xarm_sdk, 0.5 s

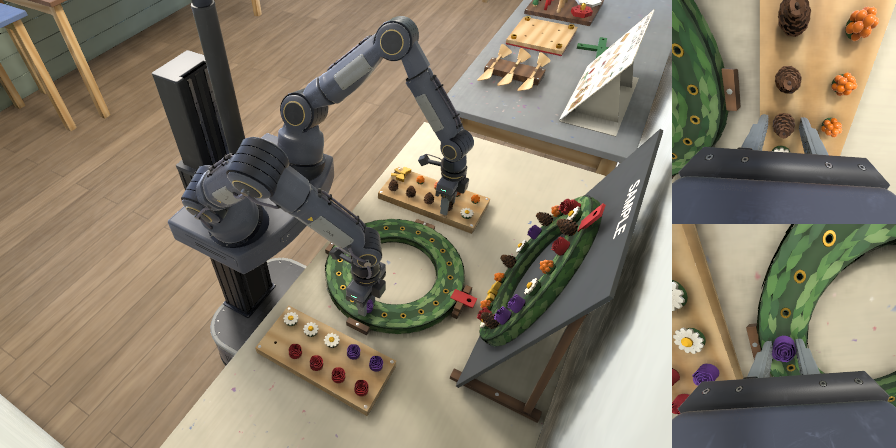R 466 -152 44, 0 0 -100, 1 100 0, 33. L 500 274 43, 0 1 -100, 0 100 1, 45. Base. Camera 825 -770 1105, -39 56 -73, 85 53 -5
right.set_servo_cartesian([466.1, -152.0, 44.1, 179.7, 0.0, 179.4])
right.set_gripper_position(252)
left.set_servo_cartesian([500.2, 274.0, 43.2, 179.6, 0.0, 180.0])
left.set_gripper_position(346)
base.move(0.0, 0.0, 0.0)

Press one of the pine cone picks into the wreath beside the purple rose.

right.set_servo_cartesian([466.1, -152.3, 33.7, 179.7, 0.1, 179.4])
right.set_gripper_position(159)
left.set_servo_cartesian([500.1, 273.9, 43.3, 179.6, 0.1, 179.9])
left.set_gripper_position(145)
base.move(0.2, 0.1, 0.0)
